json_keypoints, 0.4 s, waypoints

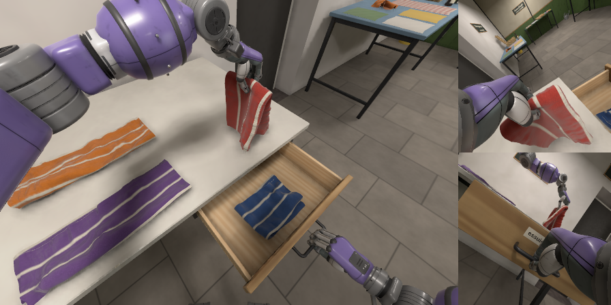R 281 -251 688, 47 40 -78, 60 50 62, 0, tips 15 44 123, 17 53 124, 4 52 123, -12 55 122. L 628 -53 991, 3 -4 -100, -66 75 -5, 0, tips 16 -42 122, 20 -59 124, 4 -57 124, -12 -56 122. Base. Head 0 52. Camera 171 0 1279, 62 0 -79, 0 -100 0
{"right": {"points": [224.2, -299.5, 782.6, 274.7, -256.2, 682.3, 286.7, -246.1, 694.7], "thumb": [15.5, 44.0, 122.5], "index": [17.0, 53.3, 123.6], "middle": [4.0, 51.9, 123.2], "ring": [-12.5, 54.9, 121.6]}, "left": {"points": [624.8, -48.2, 1110.6, 621.4, -45.7, 990.3, 634.8, -61.1, 991.3], "thumb": [16.0, -42.5, 121.6], "index": [20.4, -58.5, 123.9], "middle": [3.9, -57.4, 124.1], "ring": [-12.4, -55.6, 122.0]}, "base": [0.0, 0.0, 0.000], "head": [0.000, 0.907]}

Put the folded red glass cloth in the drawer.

{"right": {"points": [222.9, -302.1, 786.7, 273.6, -259.2, 686.2, 285.6, -249.2, 698.6], "thumb": [19.5, 72.9, 106.6], "index": [19.5, 37.9, 116.5], "middle": [4.5, 47.1, 120.5], "ring": [-11.9, 50.8, 119.8]}, "left": {"points": [599.2, -72.8, 1142.2, 597.8, -71.6, 1021.8, 610.7, -86.8, 1023.2], "thumb": [16.3, -50.3, 118.5], "index": [20.9, -53.1, 122.0], "middle": [4.0, -55.0, 123.2], "ring": [-12.4, -56.1, 121.9]}, "base": [0.1, 0.0, 0.000], "head": [0.000, 0.909]}
